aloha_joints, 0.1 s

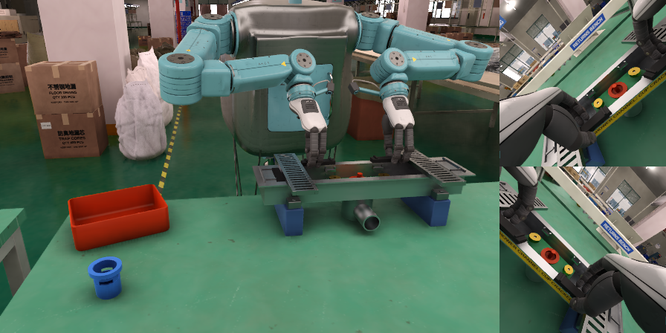R joints 83 29 -90 131 38 -105 104, 419 -86 127, 3 -1 -100, 99 -14 3, 22, tips 15 28 124, 21 65 125, 4 65 126. L joints 82 41 -87 129 37 -84 81, 453 104 127, 3 -2 -100, -99 16 -4, 24, tips 15 -27 125, 22 -66 125, 4 -66 125. Torso joints 288. Base. Camera 1185 -457 438, -90 26 -36, 28 96 -1
[1.423, 0.713, -1.521, 2.258, 0.643, -1.465, 1.408, 0.25, 0.015, -0.027, 0.125, 0.022, -0.066, 0.125, 0.004, -0.066, 0.125, 1.448, 0.511, -1.580, 2.291, 0.658, -1.828, 1.812, 0.23, 0.015, 0.028, 0.124, 0.021, 0.065, 0.125, 0.004, 0.065, 0.126, 0.288, 0.000, 0.000, 0.000]

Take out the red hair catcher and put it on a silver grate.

[1.458, 0.735, -1.505, 2.269, 0.698, -1.433, 1.352, 0.31, 0.015, -0.024, 0.125, 0.022, -0.070, 0.125, 0.004, -0.070, 0.125, 1.473, 0.499, -1.548, 2.288, 0.698, -1.835, 1.789, 0.22, 0.015, 0.029, 0.124, 0.021, 0.064, 0.125, 0.004, 0.065, 0.126, 0.288, 0.000, 0.000, 0.000]
